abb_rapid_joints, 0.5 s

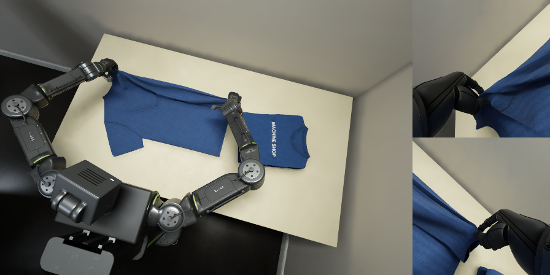R joints 101 54 -116 88 65 -41 51, 639 -309 103, 8 -1 -100, 100 -1 8, 0, tips 21 43 101, 18 55 108, 3 37 101, -11 38 102, -23 40 92. L joints 102 52 -117 86 68 -40 47, 646 304 105, 8 0 -100, -100 2 -8, 0, tips 14 -39 102, 17 -52 106, 0 -48 105, -11 -45 103, -24 -44 92. Torso joints 666. Base. Camera 144 -288 1156, 26 4 -96, 26 -97 3
T_ROB_R: MoveAbsJ [101.4,53.7,-116.3,88.0,64.9,-41.4,50.9], vmax, fine, tool0;
T_ROB_R: g_MoveTo 0.0;
T_ROB_R: Set_thumb [21.4,43.4,100.7];
T_ROB_R: Set_index [18.0,54.8,107.6];
T_ROB_R: Set_middle [3.0,37.0,101.1];
T_ROB_R: Set_ring [-10.5,38.3,102.0];
T_ROB_R: Set_little [-23.0,40.3,92.1];
T_ROB_L: MoveAbsJ [101.5,52.2,-116.6,85.6,68.1,-39.8,47.3], vmax, fine, tool0;
T_ROB_L: g_MoveTo 0.0;
T_ROB_L: Set_thumb [14.4,-38.8,101.5];
T_ROB_L: Set_index [17.4,-52.3,106.0];
T_ROB_L: Set_middle [0.4,-48.2,104.7];
T_ROB_L: Set_ring [-10.5,-45.2,102.5];
T_ROB_L: Set_little [-23.6,-44.3,91.9];
Set_torso [665.7];
Set_base [0.0,0.0,0.0];

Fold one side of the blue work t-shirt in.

T_ROB_R: MoveAbsJ [91.4,40.9,-113.9,64.3,77.5,-35.7,37.4], vmax, fine, tool0;
T_ROB_R: Set_thumb [20.4,75.8,73.8];
T_ROB_R: Set_index [15.1,19.0,89.4];
T_ROB_R: Set_middle [4.0,32.7,98.4];
T_ROB_L: MoveAbsJ [90.7,38.8,-113.4,60.6,81.8,-35.1,31.6], vmax, fine, tool0;
T_ROB_L: Set_thumb [20.2,-73.2,75.2];
T_ROB_L: Set_index [15.9,-23.6,91.7];
T_ROB_L: Set_middle [3.8,-35.2,98.0];
T_ROB_L: Set_ring [-10.7,-43.6,101.8];
T_ROB_L: Set_little [-23.5,-44.3,91.9];
Set_base [-0.2,0.2,0.0];
